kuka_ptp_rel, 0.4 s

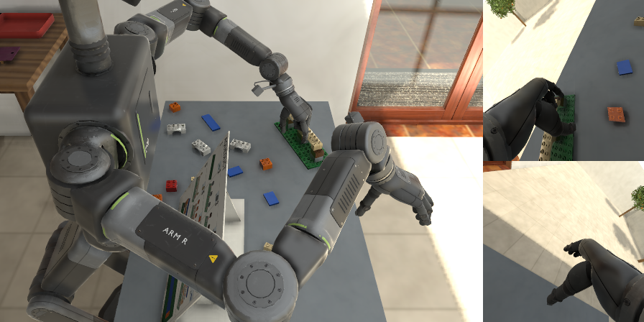R joints 83 37 -75 96 -126 81 -123, 568 -146 1047, 0 0 -100, 100 0 0, 96, tips 15 -12 123, 21 106 124, 4 106 125, -13 107 122, -28 104 102. L joints 73 73 -96 103 89 -32 -15, 439 319 865, -1 0 -100, -76 65 0, 41, tips 15 -8 125, 15 -85 125, 6 -43 74, -10 -40 66, -22 -39 59. Torso joints 335. Base. Camera 258 -676 1688, 1 73 -69, 100 -1 0

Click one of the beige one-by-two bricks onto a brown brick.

R: PTP_REL {A1 0.01, A2 0.03, A3 0.01, A4 0.09, A5 -0.01, A6 0.04, A7 0.04}
L: PTP_REL {A1 -2.35, A2 -7.44, A3 3.61, A4 -2.52, A5 13.98, A6 -9.39, A7 -28.89}
L: GRIP(41.5)
